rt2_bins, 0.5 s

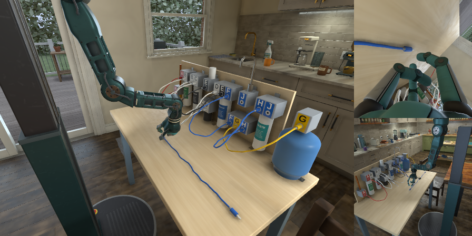R 383 4 57, 0 70 -72, 0 72 70, 27, tips 0 29 107, 16 9 153, -16 9 153. Base. Camera 7 -735 579, 47 75 -46, 85 -53 0

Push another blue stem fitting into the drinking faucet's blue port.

0 128 136 93 128 128 128 208 128 128 128 128 128 128 128 128 128 128 128 128
